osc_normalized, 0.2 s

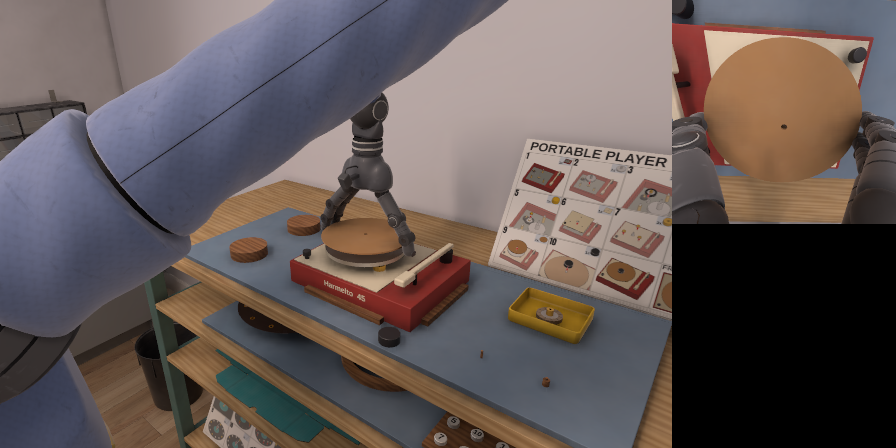R 734 -124 108, -1 2 -100, 2 100 2, 152, tips 0 -105 169, 15 103 171, -15 102 172. Base. Camera 30 -657 506, 69 61 -39, 65 -76 -3

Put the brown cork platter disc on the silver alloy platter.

[0.001, 0.001, -0.015, 0.000, 0.000, 0.000, -1.00, 0.000, 0.000, 0.000, 0.000, 0.000, 0.000, 0.000, 0.000, 0.000, 0.000, 0.000, 0.000]
